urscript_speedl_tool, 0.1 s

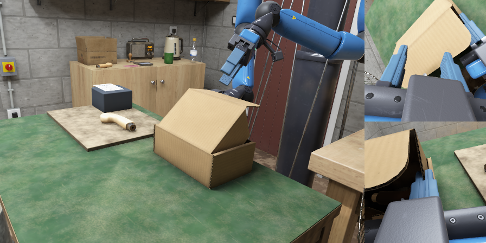R 38 253 811, -79 9 -61, -61 2 79, 2. L 127 136 787, -53 72 -45, 10 58 81, 55. Base. Camera 1179, 2 33 94, 100 -6 0

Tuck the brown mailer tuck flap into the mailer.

speedl(in_tool([0.000, 0.000, 0.000, 0.00, 0.00, 0.00]), a=5) # right
rq_move(255) # right
speedl(in_tool([0.098, -0.008, 0.025, -0.76, -0.25, 1.35]), a=5) # left
rq_move(98) # left
set_base([0.000, 0.000, 0.00])
